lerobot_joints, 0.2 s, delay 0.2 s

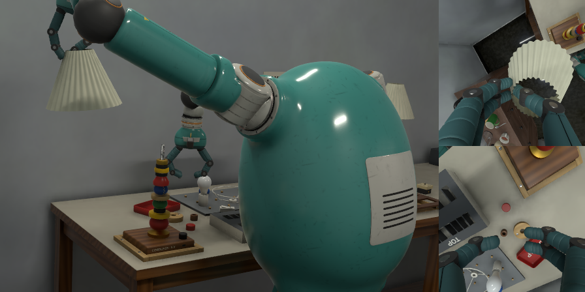R joints 89 34 -73 94 83 -88 26, 450 -14 148, 1 1 -100, 63 78 1, 33, tips 0 -26 130, 12 25 131, -12 25 131. L joints 133 96 -86 97 -74 115 -100, 391 424 502, 13 17 -98, -61 -76 -22, 0, tips 0 8 145, 12 -6 146, -12 -6 146. Torso joints 473. Base. Camera -885 1181 601, 70 -69 -19, -69 -72 7
{"right_j1.pos": 88.7, "right_j2.pos": 34.0, "right_j3.pos": -72.5, "right_j4.pos": 93.6, "right_j5.pos": 82.7, "right_j6.pos": -87.6, "right_j7.pos": 26.5, "right_grip.pos": 26, "right_thumb_x.pos": 0.0, "right_thumb_y.pos": -25.5, "right_thumb_z.pos": 129.8, "right_index_x.pos": 11.5, "right_index_y.pos": 24.7, "right_index_z.pos": 131.0, "right_middle_x.pos": -11.5, "right_middle_y.pos": 24.8, "right_middle_z.pos": 131.1, "left_j1.pos": 132.6, "left_j2.pos": 95.5, "left_j3.pos": -85.7, "left_j4.pos": 96.8, "left_j5.pos": -74.4, "left_j6.pos": 114.9, "left_j7.pos": -100.2, "left_grip.pos": 0, "left_thumb_x.pos": 0.0, "left_thumb_y.pos": 8.3, "left_thumb_z.pos": 145.0, "left_index_x.pos": 11.5, "left_index_y.pos": -6.5, "left_index_z.pos": 146.4, "left_middle_x.pos": -11.5, "left_middle_y.pos": -6.1, "left_middle_z.pos": 146.4, "t1.pos": 473.1, "forward.pos": 0.0, "left.pos": 0.0, "turn_left.pos": 0.0}

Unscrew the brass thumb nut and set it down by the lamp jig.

{"right_j1.pos": 94.5, "right_j2.pos": 29.4, "right_j3.pos": -68.0, "right_j4.pos": 93.2, "right_j5.pos": 87.0, "right_j6.pos": -93.9, "right_j7.pos": 80.0, "right_grip.pos": 26, "right_thumb_x.pos": 0.0, "right_thumb_y.pos": -25.6, "right_thumb_z.pos": 129.7, "right_index_x.pos": 11.5, "right_index_y.pos": 24.4, "right_index_z.pos": 130.9, "right_middle_x.pos": -11.5, "right_middle_y.pos": 25.0, "right_middle_z.pos": 131.0, "left_j1.pos": 132.5, "left_j2.pos": 95.5, "left_j3.pos": -85.8, "left_j4.pos": 96.8, "left_j5.pos": -74.3, "left_j6.pos": 114.8, "left_j7.pos": -100.2, "left_grip.pos": 0, "left_thumb_x.pos": 0.0, "left_thumb_y.pos": 0.9, "left_thumb_z.pos": 141.6, "left_index_x.pos": 11.5, "left_index_y.pos": -1.0, "left_index_z.pos": 144.1, "left_middle_x.pos": -11.5, "left_middle_y.pos": -0.6, "left_middle_z.pos": 144.3, "t1.pos": 473.4, "forward.pos": -0.1, "left.pos": -0.1, "turn_left.pos": 0.0}
